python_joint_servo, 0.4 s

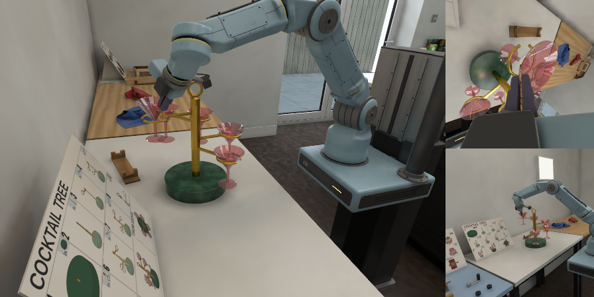R joints -19 40 -13 69 -49 74 -29, 707 27 297, 28 -52 -81, 40 -70 59, 4. Torso joints 514. Camera 797 760 524, -30 -85 -43, -95 31 3
arm.servo_j([-0.335, 0.696, -0.235, 1.196, -0.863, 1.299, -0.511])
arm.gripper.move(0.004)
torso.move(0.514)

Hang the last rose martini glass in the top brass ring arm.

arm.servo_j([-0.338, 0.714, -0.233, 1.247, -0.856, 1.227, -0.442])
arm.gripper.move(0.000)
